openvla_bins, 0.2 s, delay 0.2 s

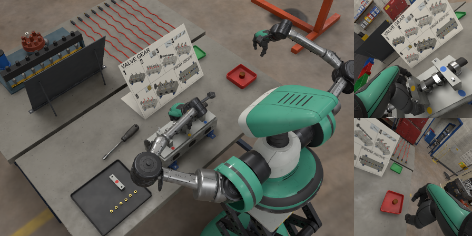R 384 -315 1682, 2 61 79, -43 -71 55, 23, tips 15 21 125, 15 73 125, 6 44 74, -10 40 66, -21 39 59. L 20 11 1563, 2 61 80, 69 56 -45, 56, tips 15 0 124, 15 -96 126, 7 -45 63, -10 -43 56, -22 -42 51. Base. Camera 1404, -2 -61 -80

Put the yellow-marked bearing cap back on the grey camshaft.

128 128 128 128 128 128 60 128 128 128 128 128 128 128 128 128 128 128 128 128 128 128 128 128 128 128 127 128 156 128 129 128 128 128 128 128 128 128 128 128 128 128 128 128 128 128 128
